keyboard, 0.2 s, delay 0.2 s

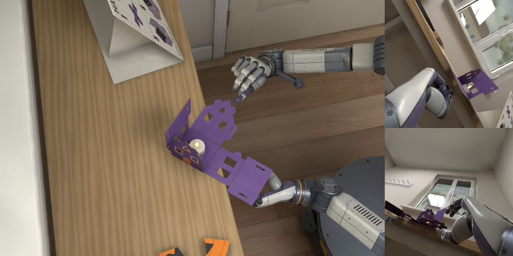R 107 1115 632, -63 0 -78, -1 -100 0, 40, tips 15 19 124, 23 74 126, 6 74 126, -10 40 66, -21 40 59. L 107 1149 433, -75 -23 63, 64 0 77, 0, tips 21 -44 80, 17 -47 124, 6 -44 74, -10 -40 66, -22 -39 60. Camera 1835, -1 90 43, 100 1 0

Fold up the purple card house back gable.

R> a8 r3 s12 i1 x11 thumb 0 2 -1 index 0 -1 0 middle -1 -2 0
